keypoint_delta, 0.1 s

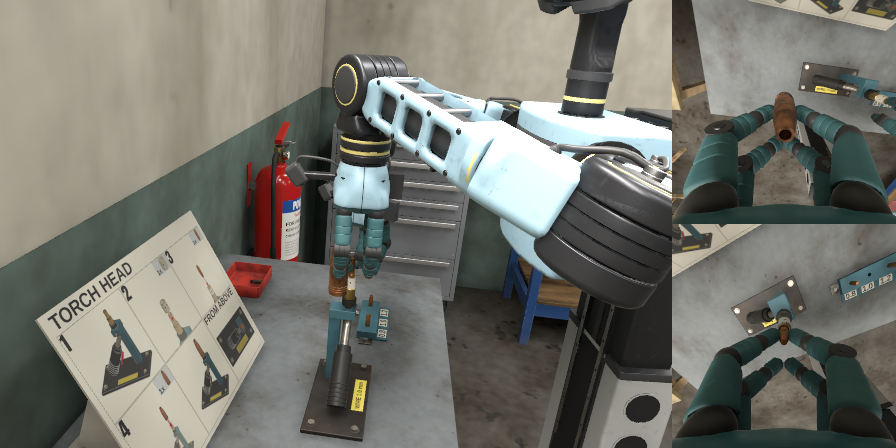R 67 367 820, 0 100 0, 54 0 84, 6, tips 19 -11 131, 19 12 131, -19 8 130, -19 -9 130. L 42 277 621, -1 100 0, 1 0 100, 16, tips 18 17 130, 19 -15 130, -19 -5 130, -19 5 130. Base. Camera 602, 2 34 94, 100 -7 0

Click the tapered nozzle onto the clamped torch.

R492500493496500514504500486t500517490i500475485m500477486r500522487 L500500500500499485501499514t500472485i501542467m500540463r500460463 B500500500
